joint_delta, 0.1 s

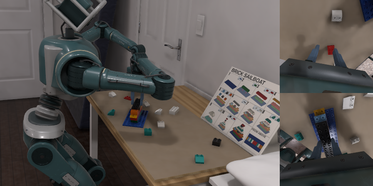R joints 84 22 -83 118 -92 96 30, 333 -29 98, -1 0 -100, 91 -41 -1, 31. L joints 111 54 -117 118 -84 75 -9, 399 225 83, 1 0 -100, -94 -35 -1, 46. Torso joints 324. Base. Camera -65 -1416 650, 27 91 -33, 96 -27 5

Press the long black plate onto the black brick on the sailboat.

R485502484498479487496490 L499499500497502500497500
